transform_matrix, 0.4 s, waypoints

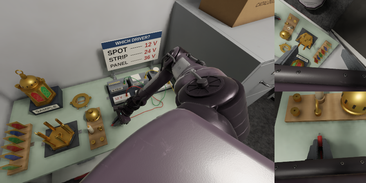R 430 -226 16, 29 59 -76, 90 -44 0, 11. L 471 181 536, 0 0 -100, 0 100 0, 110. Base. Head -50 53. Camera 103 -58 816, 38 -46 -80, -77 -64 0
right matrix: 0.333 0.897 0.290 0.430 0.678 -0.442 0.588 -0.226 0.656 0.001 -0.755 0.016; gripper: 0.011
left matrix: -1.000 -0.001 -0.002 0.471 -0.001 1.000 0.001 0.181 0.002 0.001 -1.000 0.536; gripper: 0.110
base: 0.000 0.000 0.000
head: -0.875 0.927

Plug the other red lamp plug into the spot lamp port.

right matrix: 0.682 0.660 0.316 0.428 0.477 -0.729 0.491 -0.264 0.554 -0.184 -0.812 0.128; gripper: 0.000
left matrix: -1.000 -0.001 -0.001 0.470 -0.001 1.000 0.000 0.181 0.001 0.000 -1.000 0.537
